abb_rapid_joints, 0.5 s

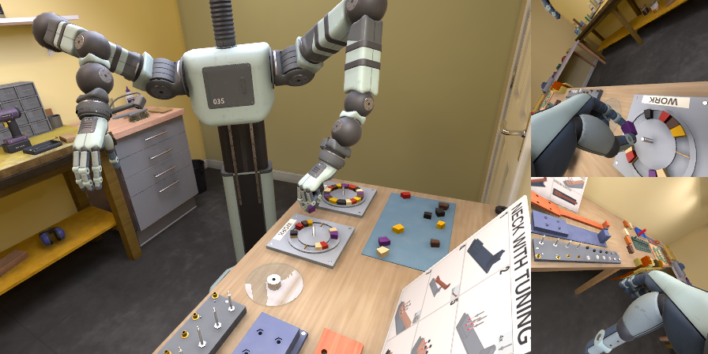R joints 140 45 48 115 57 5 -25, 519 -233 272, 0 0 -100, 100 0 0, 81, tips 13 -10 103, 18 89 104, 3 90 105, -11 90 102. L joints 131 30 -1 117 -19 -8 -86, 430 201 98, -1 1 -100, -43 90 1, 5, tips 14 -28 104, 14 -54 105, 5 -37 53, -9 -36 47. Torso joints 824. Base. Camera 1124 117 526, -90 -3 -43, 1 100 -9
T_ROB_R: MoveAbsJ [139.9,45.4,48.4,115.2,56.8,5.1,-24.9], vmax, fine, tool0;
T_ROB_R: g_MoveTo 80.6;
T_ROB_R: Set_thumb [12.5,-10.3,103.3];
T_ROB_R: Set_index [17.7,89.0,104.3];
T_ROB_R: Set_middle [3.3,89.6,105.3];
T_ROB_R: Set_ring [-10.5,89.9,102.2];
T_ROB_L: MoveAbsJ [130.6,29.8,-1.2,117.0,-18.8,-7.9,-85.9], vmax, fine, tool0;
T_ROB_L: g_MoveTo 5.3;
T_ROB_L: Set_thumb [13.7,-27.7,103.9];
T_ROB_L: Set_index [13.8,-53.7,104.9];
T_ROB_L: Set_middle [5.4,-37.4,53.0];
T_ROB_L: Set_ring [-9.0,-35.9,47.0];
Set_torso [823.6];
Set_base [0.0,0.0,0.0];

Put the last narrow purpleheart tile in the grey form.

T_ROB_R: MoveAbsJ [140.1,45.5,48.4,115.5,57.0,5.1,-24.7], vmax, fine, tool0;
T_ROB_L: MoveAbsJ [115.4,21.2,6.8,103.1,-22.0,-15.6,-92.8], vmax, fine, tool0;
T_ROB_L: g_MoveTo 0.0;
T_ROB_L: Set_thumb [14.6,-39.7,99.4];
T_ROB_L: Set_index [15.3,-41.0,100.9];
T_ROB_L: Set_middle [5.4,-37.5,53.1];
T_ROB_L: Set_ring [-9.0,-36.0,46.9];
